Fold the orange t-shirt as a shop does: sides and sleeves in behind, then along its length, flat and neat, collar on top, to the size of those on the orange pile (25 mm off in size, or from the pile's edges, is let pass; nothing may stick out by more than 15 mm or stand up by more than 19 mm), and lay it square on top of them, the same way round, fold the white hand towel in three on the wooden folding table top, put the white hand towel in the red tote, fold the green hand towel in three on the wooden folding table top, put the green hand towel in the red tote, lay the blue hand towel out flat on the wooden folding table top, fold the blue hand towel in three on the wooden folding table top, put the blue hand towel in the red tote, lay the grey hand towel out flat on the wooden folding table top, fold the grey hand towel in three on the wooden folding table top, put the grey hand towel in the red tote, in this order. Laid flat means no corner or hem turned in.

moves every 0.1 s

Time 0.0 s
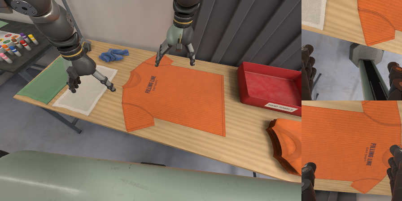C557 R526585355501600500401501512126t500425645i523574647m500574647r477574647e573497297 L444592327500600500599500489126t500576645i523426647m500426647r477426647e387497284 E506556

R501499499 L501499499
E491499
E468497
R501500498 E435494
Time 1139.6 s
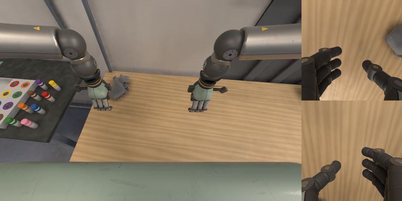C558 R553627325500600500501500400038t500471645i523526647m500526647r477526647e616528297 L446627329500600501499499600037t500528645i523474647m500473647r477474647e385528298 E500557

hold
hold
hold
hold
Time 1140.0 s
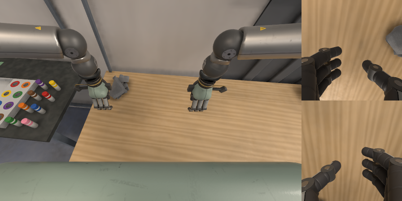C558 R553627326500600499501499400038t500471645i523526647m500526647r477526647e615528298 L446628330500600500499500600037t500528645i523474647m500473647r477474647e385528298 E500557

hold
hold
hold
L498500506501501500500
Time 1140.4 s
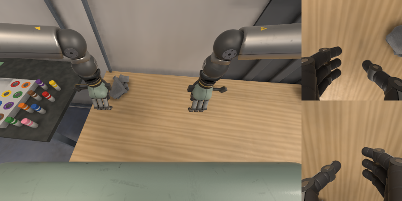C558 R553627326500600500501500400038t500471645i523526647m500526647r477526647e615528298 L445627330500600501500499600037t500528645i523474647m500473647r477474647e384528299 E500557

L495502515
L491503524502502500500
L489504530503503500500
L488504533504503500500
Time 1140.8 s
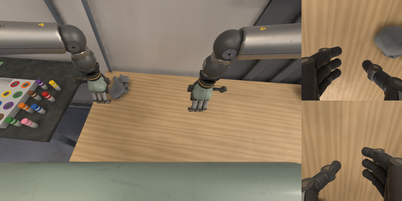C558 R553627326500600499501499400038t500471645i523526647m500526647r477526647e615528298 L442629342500600504503496600037t500528645i523474647m500473647r477474647e385529299 E500557

L489503532504503500500
L489503533503503500500e506502506
L489504533503503500500e508501507
L489504533504503500500e509503508
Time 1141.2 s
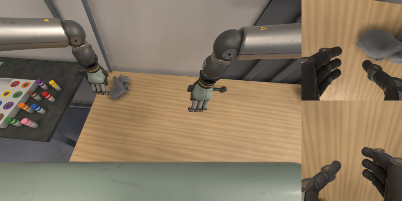C558 R553627326500600500501500400038t500471645i523526647m500526647r477526647e615528298 L437631357501600508508492599037t500528645i523474647m500473647r477474647e387530302 E500557

L488503531504503500500e508503507
L491502525503502500500
L494501518502501500500
L497500509
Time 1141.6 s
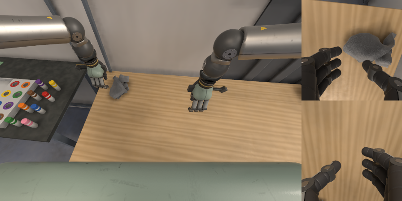C558 R553627326500600500501500400038t500471645i523526647m500526647r477526647e615528298 L433632367501599511510489599037t500528645i523474647m500473647r477474647e390531304 E500557

L499500502501501500500
hold
hold
B500500501
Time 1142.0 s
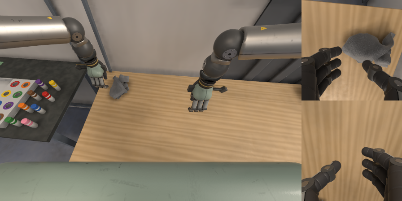C558 R553627326500600500501500400038t500471645i523526647m500526647r477526647e615528298 L433632367502599512511488599037t500528645i523474647m500473647r477474647e390532304 E500557

B500500509
B501500524
L499499498 B501500541
B501500554
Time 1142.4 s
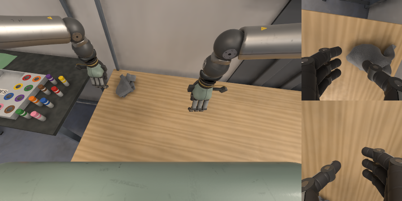C558 R552627326499600500501500400038t500471645i523526647m500526647r477526647e616528295 L433632367501599512511488599037t500528645i523474647m500473647r477474647e391532306 E500557

B502500562
B502501566
L500499499 B502501566
B501500561
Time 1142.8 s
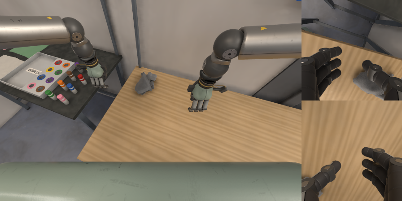C558 R553627325500600499501499400038t500471645i523526647m500526647r477526647e617528295 L433632367502599512511488599037t500528645i523474647m500473647r477474647e392531306 E500557

B501500550
B501500537
B501500520
hold
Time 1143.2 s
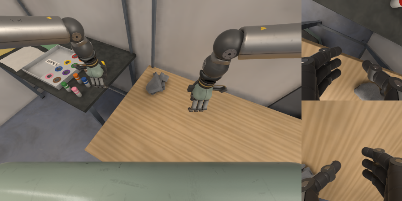C558 R553627326500600499501499400038t500471645i523526647m500526647r477526647e616528298 L433632367502599512511488599037t500528645i523474647m500473647r477474647e391532304 E500557

hold
hold
hold
hold
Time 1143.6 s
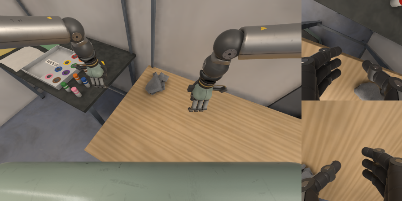C558 R553627326500600499501499400038t500471645i523526647m500526647r477526647e615528298 L433632367502599512511488599037t500528645i523474647m500473647r477474647e390532304 E500557

R496501503500503500500
R493503508500507500500
R490505513500511501500
R487506516500514501500
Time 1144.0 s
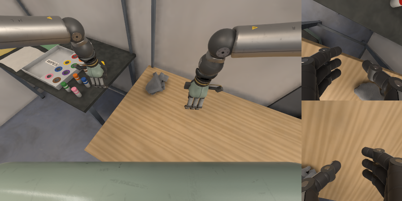C558 R549629330499600499488499401038t500471645i523526647m500526647r477526647e612529301 L433632367502599512511488599037t500528645i523474647m500473647r477474647e390532304 E500557

R485506517500516500500
R485506518501516500500
R485507517501516501500
R485507517501515501500
